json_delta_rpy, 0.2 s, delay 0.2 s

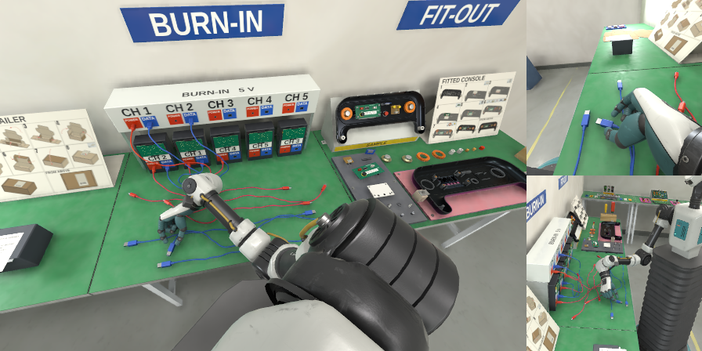R 454 -85 27, -35 54 -77, 83 55 0, 13, tips 16 28 124, 15 67 125, 6 43 74, -10 40 66, -22 39 59. Base. Head -49 49. Camera 54 -62 688, 42 -50 -76, -75 -66 2

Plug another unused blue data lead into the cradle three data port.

{"arm": {"position": {"x": -0.6, "y": 0.0, "z": -2.7}, "grip": 0.05, "thumb": {"thumb_x": 0.3, "thumb_y": 2.1, "thumb_z": 0.0}, "index": {"index_x": 0.1, "index_y": -2.7, "index_z": 0.1}}}
